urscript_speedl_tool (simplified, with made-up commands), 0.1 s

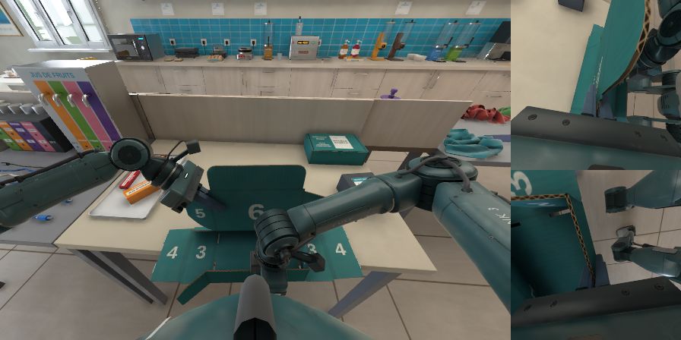R 34 478 159, 0 100 0, 2 0 -100, 3. L -88 341 271, 71 70 -5, 2 -9 -100, 3. Base. Head 0 40. Camera 501, 0 64 77, 100 0 0

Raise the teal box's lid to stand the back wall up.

right: speedl(in_tool([0.000, 0.000, 0.000, 0.00, 0.00, 0.00]), a=5)
right: rq_move(255)
left: speedl(in_tool([0.008, -0.023, -0.005, 0.00, 0.00, 0.00]), a=5)
left: rq_move(255)
set_base([0.000, 0.000, 0.00])
set_head([0.00, 0.00])
